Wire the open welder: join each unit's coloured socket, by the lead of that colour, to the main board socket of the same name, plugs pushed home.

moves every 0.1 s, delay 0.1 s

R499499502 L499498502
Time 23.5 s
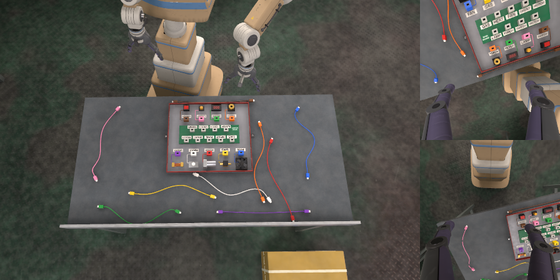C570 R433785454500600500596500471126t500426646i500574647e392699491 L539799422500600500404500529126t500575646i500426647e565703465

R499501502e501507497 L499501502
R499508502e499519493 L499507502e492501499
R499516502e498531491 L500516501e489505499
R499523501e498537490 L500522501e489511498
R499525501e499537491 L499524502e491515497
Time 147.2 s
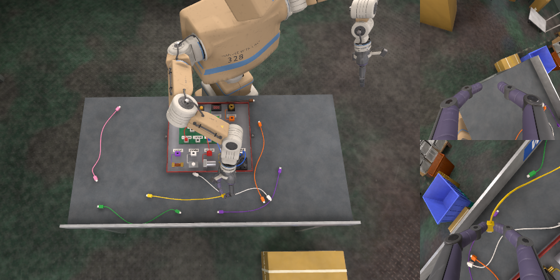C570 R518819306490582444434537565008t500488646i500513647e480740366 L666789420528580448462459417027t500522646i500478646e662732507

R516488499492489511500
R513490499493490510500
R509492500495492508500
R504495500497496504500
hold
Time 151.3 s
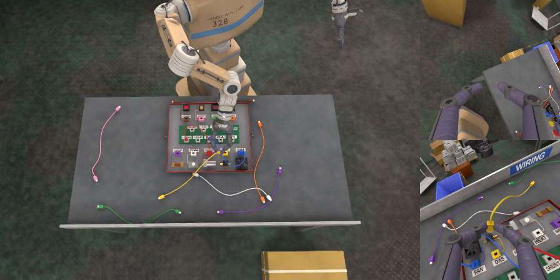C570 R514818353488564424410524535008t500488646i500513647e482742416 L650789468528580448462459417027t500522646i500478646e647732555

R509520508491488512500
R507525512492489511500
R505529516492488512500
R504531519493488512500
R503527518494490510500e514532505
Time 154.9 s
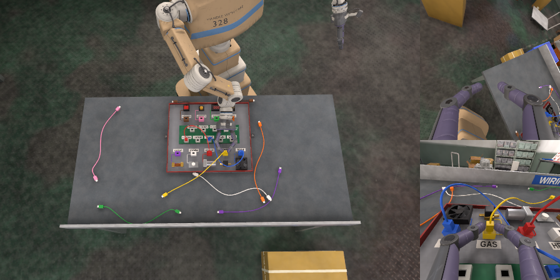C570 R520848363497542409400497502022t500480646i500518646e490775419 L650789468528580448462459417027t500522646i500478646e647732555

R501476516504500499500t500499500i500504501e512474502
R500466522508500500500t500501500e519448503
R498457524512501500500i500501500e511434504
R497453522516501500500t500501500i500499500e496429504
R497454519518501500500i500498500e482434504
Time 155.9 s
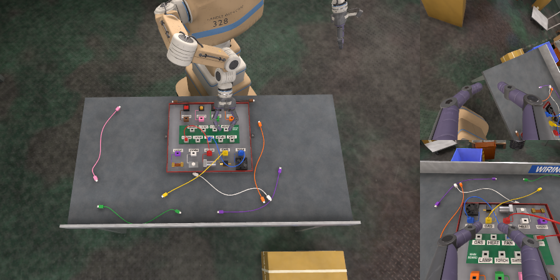C570 R517810378504576435400507502027t500478646i500522647e466726419 L650789468528580448462459417027t500522646i500478646e647732555

R471465501509501484500
R471466502509501484500
R470467503508501484500
R475473503506501487500
R481480503504501490500
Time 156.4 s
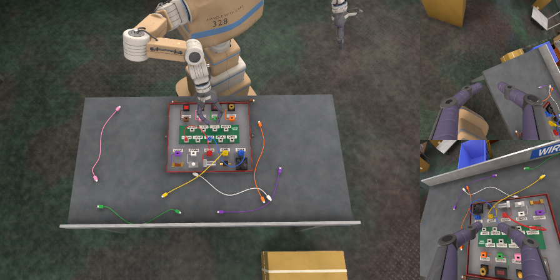C570 R502793379527581448406535506027t500478646i500522647e430727425 L650789468528580448462459417027t500522646i500478646e647732555

R491489502502500495500
R497495501501500498500
hold
hold
hold
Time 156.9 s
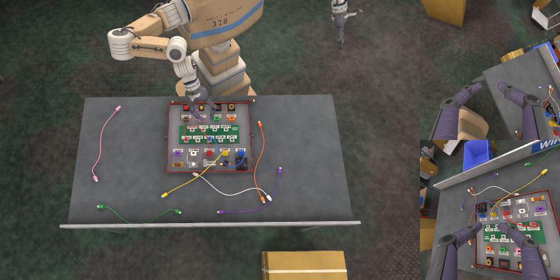C570 R499789380532581450409541508027t500478646i500522647e425729426 L650789468528580448462459417027t500522646i500478646e647732555

hold
L499498502
hold
hold
L499498501
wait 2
B500500499
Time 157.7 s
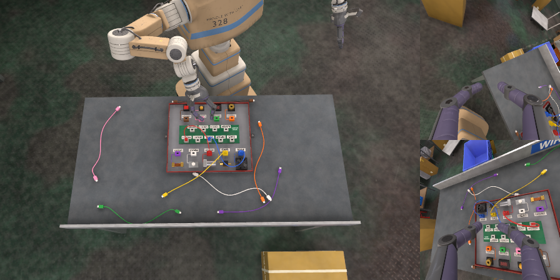C570 R499789380532581450409541508027t500478646i500522647e425729426 L650788468528580448462459417027t500522646i500478646e647732555

B501501494
B503502487
B504503479
B506503473
B507504466
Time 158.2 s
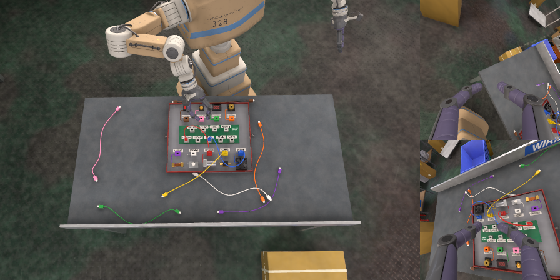C570 R492789380529581448410541513027t500478646i500522647e421729431 L648788460525580446457459419027t500522646i500478646e650732546

R499499501 B509505460
B510506454
B511507448
B512507443
B514507437
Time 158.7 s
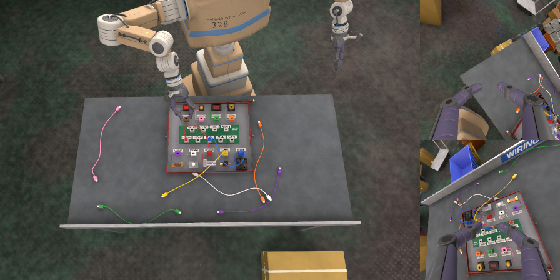C570 R472789383519580444414541529027t500478646i500522647e411729446 L640788434515580442444459428027t500522646i500478646e657732518

B514508434
B515509429
B517509424
B518509421
B518510418
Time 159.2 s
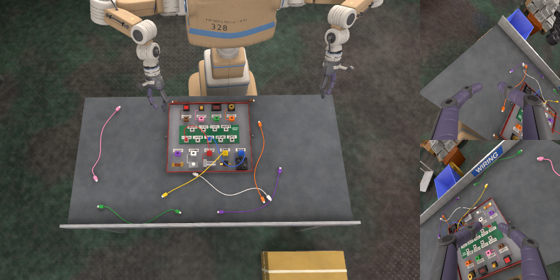C570 R444789394504580441424541551027t500478646i500522647e402729471 L619788398499580441427459446027t500522646i500478646e659732475

B518510416
B519510414
B519510413
B519510413
B518510415
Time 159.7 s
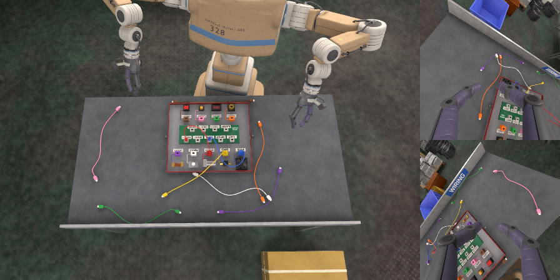C570 R416789416485581443444541572027t500478646i500522647e400729503 L584788365481581444413459471027t500522646i500478646e645732427

B518510415
B518510417
B518510419
B517509422
B517509424
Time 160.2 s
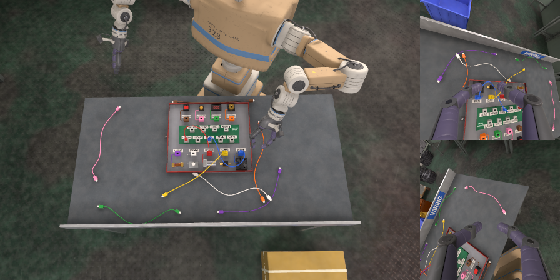C570 R397789445468581450469541586027t500478646i500522647e408729532 L542788346465581452409459499027t500522646i500478646e619732386

B516509428
B515508433
B514507437
B512507442
B511507447
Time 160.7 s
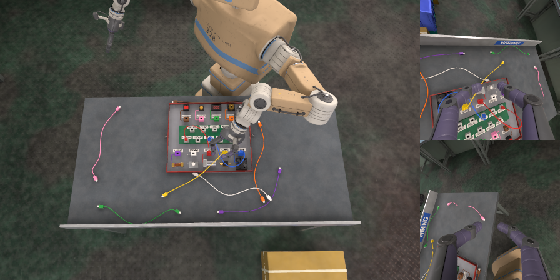C570 R389789472457581459491541591027t500478646i500522647e421729554 L504788340454580463411459522027t500522646i500478646e589732359

B510506455
B509505461
B507504466
B505503473
B504502480
